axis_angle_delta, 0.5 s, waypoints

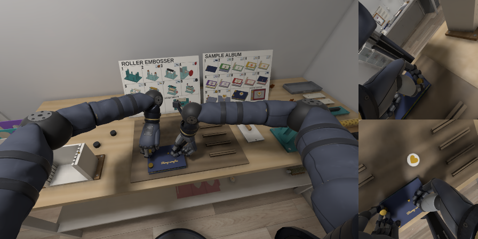R 445 -48 48, -23 68 -70, 22 -66 -72, 0, tips 16 42 124, 24 52 125, 5 46 122, -10 41 60, -21 40 55. L 475 53 48, -1 -2 -100, 94 -34 0, 12, tips 16 -32 124, 24 -58 125, 6 -61 125, -10 -43 56, -22 -41 52. Base. Head -10 46. Camera 129 -14 575, 69 -12 -72, -17 -98 0

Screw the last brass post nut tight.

right position: 0.0 0.0 -0.2; rotation: 0.69 0.71 0.15 0.2; thumb: 0.0 0.3 -0.2; index: -0.1 -0.2 -0.1; middle: 0.1 0.5 0.3; ring: 0.0 0.0 0.0; little: 0.0 0.0 0.0
left position: 0.0 -0.1 0.1; rotation: 0.30 0.02 0.95 2.8; gripper: 2.2; thumb: 0.0 0.4 0.0; index: 0.0 -0.5 0.0; middle: 0.0 -0.5 0.0; ring: 0.0 0.0 0.0; little: 0.1 0.0 0.1
base: 0.0 0.0 0.0
